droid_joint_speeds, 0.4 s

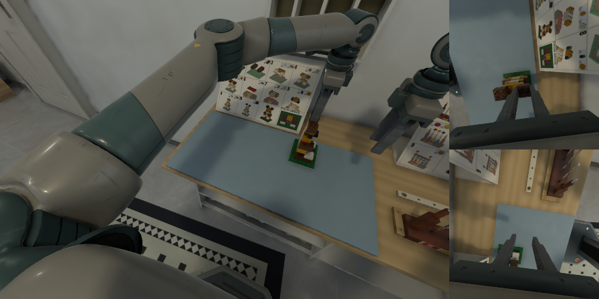R joints 102 37 -96 94 -81 91 146, 643 -206 190, 0 0 -100, -100 -2 0, 44. L joints 97 2 -92 57 97 -92 -35, 725 -30 176, 0 0 -100, 100 1 0, 30. Torso joints 573. Camera 126 33 576, 59 29 -75, 43 -90 0

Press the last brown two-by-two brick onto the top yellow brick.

[0.00, 0.00, 0.00, 0.01, 0.00, 0.00, 0.01, 0.65, 0.00, 0.00, 0.00, 0.01, 0.00, -0.01, 0.01, 0.65, 0.000]
